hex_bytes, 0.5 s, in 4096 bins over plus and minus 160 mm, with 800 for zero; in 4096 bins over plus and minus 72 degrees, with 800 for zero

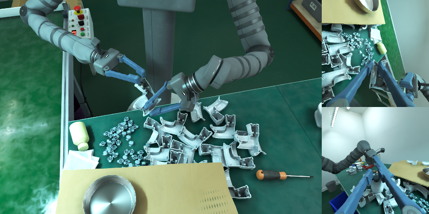R -75 621 562, 84 -5 -54, -54 -1 -84, 17. L -35 684 471, -78 63 -8, -60 -69 40, 15. Camera 872, 0 82 57, 100 0 0

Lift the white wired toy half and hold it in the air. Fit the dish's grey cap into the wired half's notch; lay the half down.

7EC7F88238036F6807E35800800800800800800FFF
